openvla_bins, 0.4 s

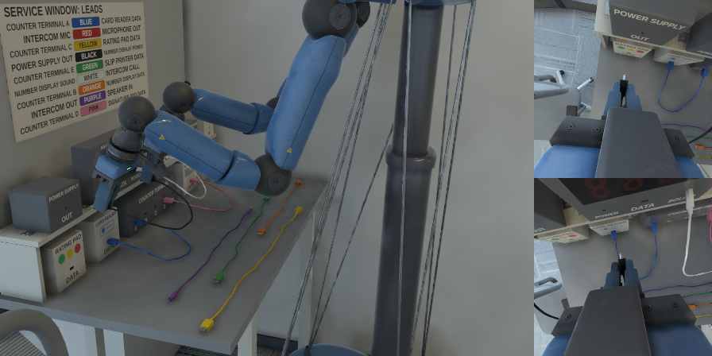R -297 -5 1350, -41 81 41, 29 -31 91, 12. L -355 55 1171, -42 82 40, 28 -30 91, 12. Base. Camera 655, 1 -95 -32

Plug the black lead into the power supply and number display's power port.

83 139 132 128 128 128 0 91 131 155 128 128 128 0 128 128 128
